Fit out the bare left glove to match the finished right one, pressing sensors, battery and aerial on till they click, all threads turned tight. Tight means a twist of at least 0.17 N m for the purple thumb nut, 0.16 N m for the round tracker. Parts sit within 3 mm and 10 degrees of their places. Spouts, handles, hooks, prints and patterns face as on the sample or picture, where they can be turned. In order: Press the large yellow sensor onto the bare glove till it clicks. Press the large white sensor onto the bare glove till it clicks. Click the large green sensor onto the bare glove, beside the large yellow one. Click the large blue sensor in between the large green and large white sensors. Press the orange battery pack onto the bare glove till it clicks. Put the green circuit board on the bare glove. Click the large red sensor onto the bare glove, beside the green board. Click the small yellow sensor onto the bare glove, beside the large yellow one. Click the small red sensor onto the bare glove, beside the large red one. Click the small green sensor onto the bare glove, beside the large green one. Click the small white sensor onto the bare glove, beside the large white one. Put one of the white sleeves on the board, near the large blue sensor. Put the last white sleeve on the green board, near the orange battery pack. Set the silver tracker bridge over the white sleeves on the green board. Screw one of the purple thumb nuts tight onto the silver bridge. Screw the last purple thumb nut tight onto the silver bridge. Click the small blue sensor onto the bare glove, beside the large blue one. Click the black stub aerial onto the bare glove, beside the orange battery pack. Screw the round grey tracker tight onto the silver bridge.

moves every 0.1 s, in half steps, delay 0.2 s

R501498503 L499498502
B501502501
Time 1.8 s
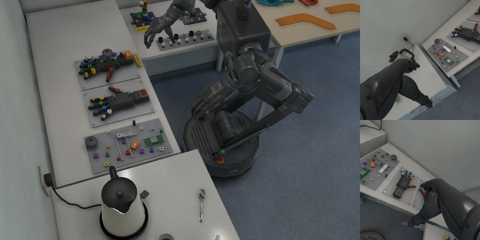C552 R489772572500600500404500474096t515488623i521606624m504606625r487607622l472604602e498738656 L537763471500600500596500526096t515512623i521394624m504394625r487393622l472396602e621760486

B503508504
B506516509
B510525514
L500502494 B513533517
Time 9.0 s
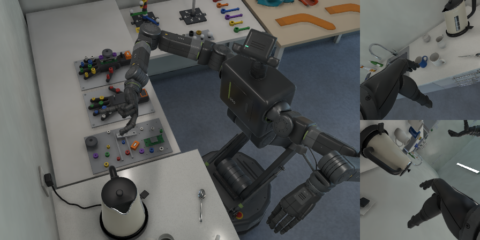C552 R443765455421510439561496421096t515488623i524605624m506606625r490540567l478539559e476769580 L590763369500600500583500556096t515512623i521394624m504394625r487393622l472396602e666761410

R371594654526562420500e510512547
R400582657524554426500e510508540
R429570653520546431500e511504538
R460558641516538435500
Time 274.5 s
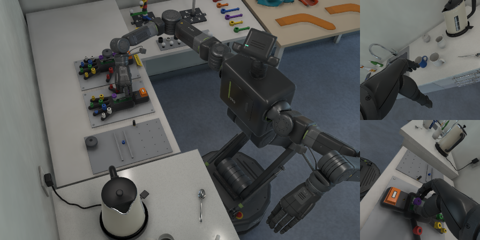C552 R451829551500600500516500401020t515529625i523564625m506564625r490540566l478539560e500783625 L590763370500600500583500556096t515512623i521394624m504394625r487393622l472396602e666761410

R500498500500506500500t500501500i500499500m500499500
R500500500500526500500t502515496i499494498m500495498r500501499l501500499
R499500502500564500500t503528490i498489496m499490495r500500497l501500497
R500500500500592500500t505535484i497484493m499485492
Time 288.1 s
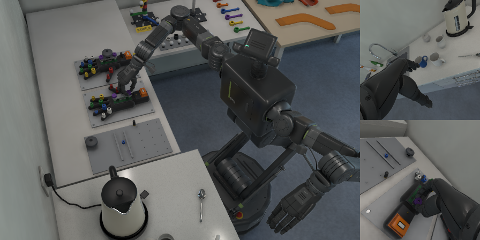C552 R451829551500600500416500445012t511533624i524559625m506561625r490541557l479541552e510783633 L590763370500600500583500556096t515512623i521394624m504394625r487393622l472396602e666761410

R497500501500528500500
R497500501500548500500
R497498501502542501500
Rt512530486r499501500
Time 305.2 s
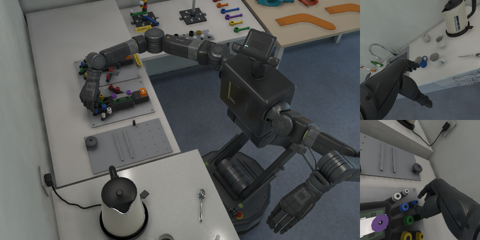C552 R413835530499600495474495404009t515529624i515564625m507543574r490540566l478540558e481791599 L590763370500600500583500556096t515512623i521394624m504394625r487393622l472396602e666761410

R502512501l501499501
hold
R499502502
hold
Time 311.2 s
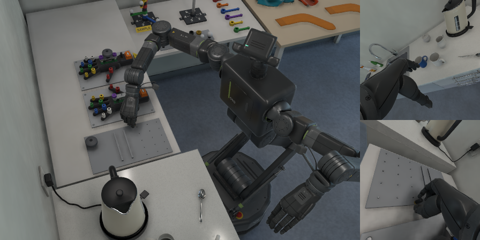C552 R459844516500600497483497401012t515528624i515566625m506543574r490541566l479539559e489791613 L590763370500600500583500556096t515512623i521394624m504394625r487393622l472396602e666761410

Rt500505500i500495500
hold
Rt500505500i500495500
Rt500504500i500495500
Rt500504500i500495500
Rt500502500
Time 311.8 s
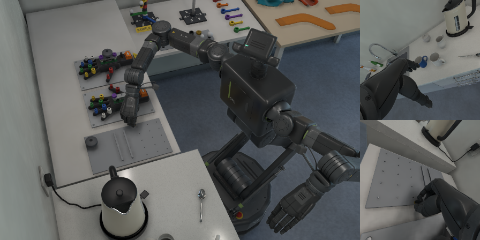C552 R459844516499600497483497401004t515533624i515560626m506543574r490541566l479539559e489791613 L590763370500600500583500556096t515512623i521394624m504394625r487393622l472396602e666761410

Rt501505498i501495498r500500499
Rt501510496i502490496m500500497r500500497l501501498
Rt502515495i503486495
Ri502487495m500500497r500500497l501500497
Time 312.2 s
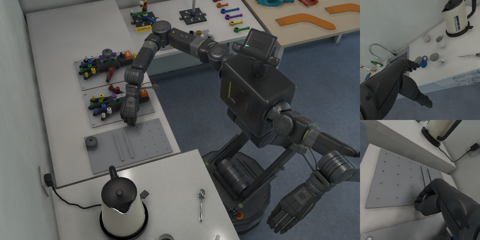C552 R459844516499600497483497401001t515534624i516558626m506543574r490540566l479539559e489791613 L590763370500600500583500556096t515512623i521394624m504394625r487393622l472396602e666761410

R498492499m500500497r500500497l500500498
R500482500m500500497r500500497l500500498
R500460506i502487495m500500497r500500497l500500498
R500440517
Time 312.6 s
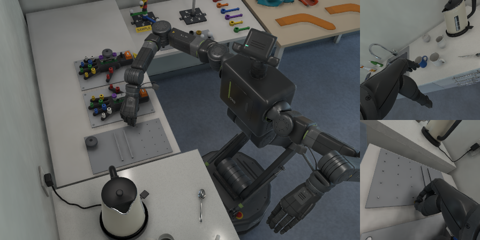C552 R459843515499600497483497401000t515535624i516557625m507543570r490540562l479539556e489791613 L590763370500600500583500556096t515512623i521394624m504394625r487393622l472396602e666761410

R498428538m500500497r500501497l500501498
R500434566
R499452592m500500497r500501498l500501498
R500474607
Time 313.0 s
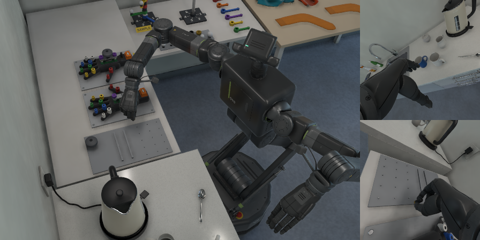C552 R459832520499600497483497402000t515535624i516557625m507544566r490541559l479540553e493787618 L590763369500600500583500556096t515512623i521394624m504394625r487393622l472396602e666761410

R499490609m500501498r500501498l500501499
R500498603
R500502585
R499508570
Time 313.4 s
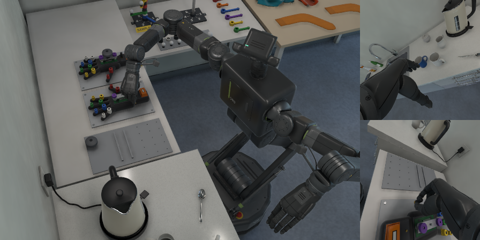C552 R459827541499600497483496402001t515535624i516557625m507544564r490542557l478541552e506783631 L590763370500600500583500556096t515512623i521394624m504394625r487393622l472396602e666761410

R499514547
R497518525
R497516507
hold
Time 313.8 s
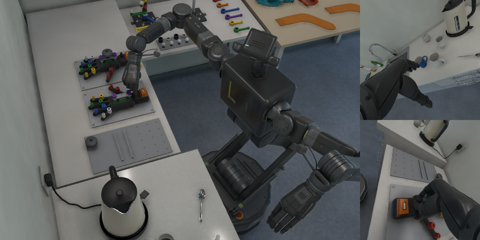C552 R459829553499600497483496402001t515535624i516557625m507545563r490542556l478541551e513780635 L590763370500600500583500556096t515512623i521394624m504394625r487393622l472396602e666761410

R498502499
hold
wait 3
R499500497
hold
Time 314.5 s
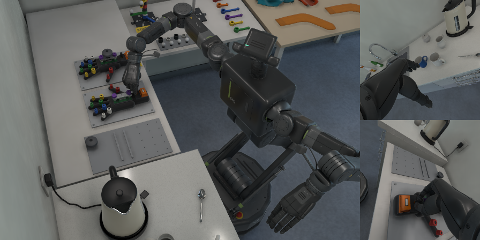C552 R459830554499600497483497401001t515535624i516557625m507545563r490542556l478541551e513780635 L590763370500600500583500556096t515512623i521394624m504394625r487393622l472396602e666761410

hold
R498500499
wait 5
R498504499
R498508499
R498512499
R500512500
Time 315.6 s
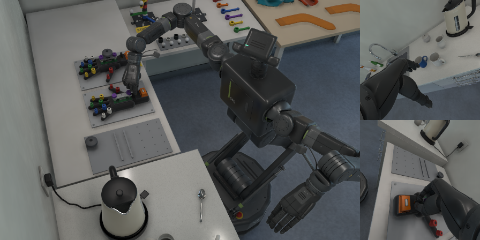C552 R459831554499600497483497401001t515535624i516557625m507545563r490542556l478541551e513780635 L590763370500600500583500556096t515512623i521394624m504394625r487393622l472396602e666761410

R500508500
hold
hold
R498510499t503521492i504479491r499501500
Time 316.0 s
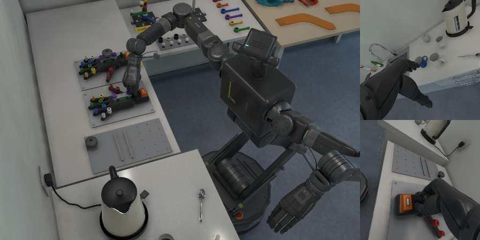C552 R459833554499600497483497402001t515535624i516557625m507545563r490542556l478541551e513780635 L590763370500600500583500556096t515512623i521394624m504394625r487393622l472396602e666761410

R498518499t504528487i506472486
R498526499t504529487
R498532499
R498534499501500498500i506472486
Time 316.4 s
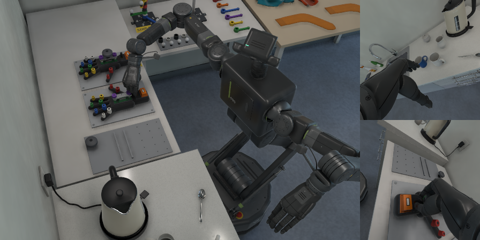C552 R459833554499600496483496402000t515536624i516557625m507545563r490543556l478541551e513780635 L590763370500600500583500556096t515512623i521394624m504394625r487393622l472396602e666761410

R498536499
hold
hold
hold
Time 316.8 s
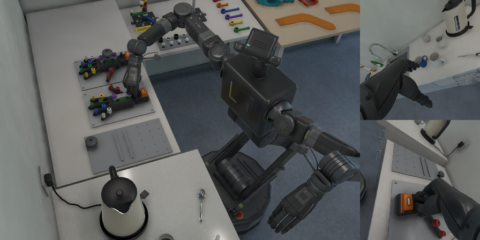C552 R459834553498600496482496402000t515535624i516556625m507545563r490543556l478541551e513780635 L591763370500600500583500556096t515512623i521394624m504394625r487393622l472396602e665761410

hold
R500522500e499508502
R500510500
R498500499
R499494502
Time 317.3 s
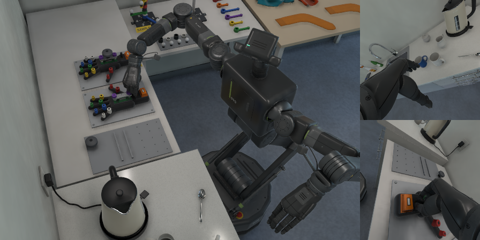C552 R459834553499600496483496402000t515535624i516556625m507545563r490543556l478541551e513781635 L590763370500600500583500556096t515512623i521394624m504394625r487393622l472396602e665761410

R500492500
hold
hold
hold
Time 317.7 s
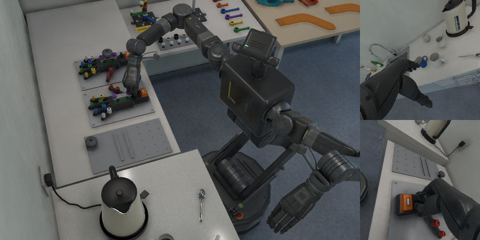C552 R459833553500600497483497402000t515535624i516556625m507545563r490543556l478541551e513781635 L590763370500600500583500556096t515512623i521394624m504394625r487393622l472396602e666761410

R498498499t502523491i504479490
Rt501508498i502492498
Rt500499500i500501500
R498496499t500499500
R498484499t500499499i499501499
R500472500t500498500i499502500
R500464500t500496500i499504500
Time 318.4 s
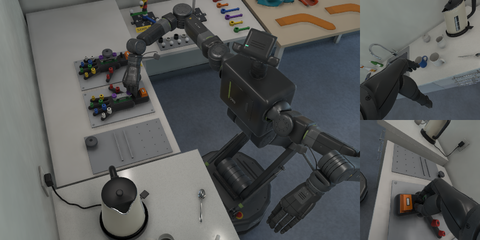C552 R459833553499600496483496402004t515533624i516558625m507545563r490543556l478541551e513781635 L590763370500600500583500556096t515512623i521394624m504394625r487393622l472396602e666761410

R500468500t500497500
R498478499m500499504r500498504l500499503
Ri500502500r500499504
Rm500498505r501497504l501497504
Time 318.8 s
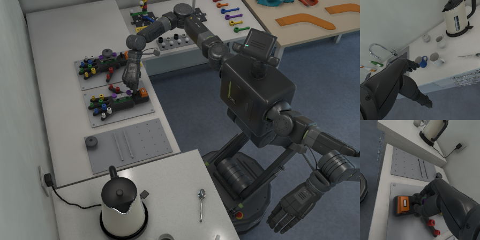C552 R459826554499600496483496402009t515529624i515562625m507545563r490543557l478541552e513781635 L590763370500600500583500556096t515512623i521394624m504394625r487393622l472396602e666761410

Rm499500506r501498504l501498503
Rl501499503
Rt500499501i500502501m500501504
Rt500491502i500512502m500501513
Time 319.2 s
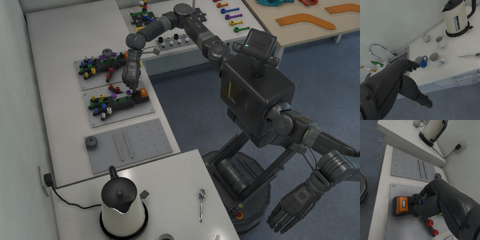C552 R459826554499600497483496402009t515529624i515564625m506543571r491539562l479538556e513781635 L590763370500600500583500556096t515512623i521394624m504394625r487393622l472396602e666761410

Rt500476502i501525502m499512535r499500501
Rt500466499i504532499m498540547r499500502l500500501
Rt501469497i507528497m499553537
Rm501548516l500500501
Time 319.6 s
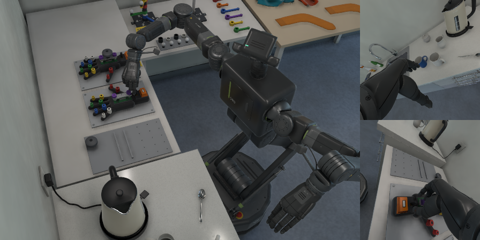C552 R459826554499600497483496402039t515513626i516584628m505549600r490539564l479539558e513781635 L590763370500600500583500556096t515512623i521394624m504394625r487393622l472396602e666761410

Rt500492498i504507498m502527502r500501501l500500501
hold
hold
R498484499t500505501i500491501m500494500
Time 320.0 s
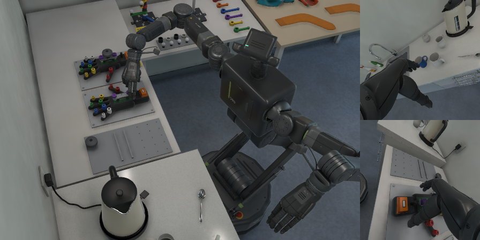C552 R459826554499600497483497402096t515488623i523606624m506605626r490540566l478539559e513781635 L590763370500600500583500556096t515512623i521394624m504394625r487393622l472396602e666761410

R495472492t500511501i500485501m500488500
R478468468500502500500t500513501i500486501m500488500
R459474439t500512500i500495500m500489500
R441484413500504500500t500505500i500497500m500495500
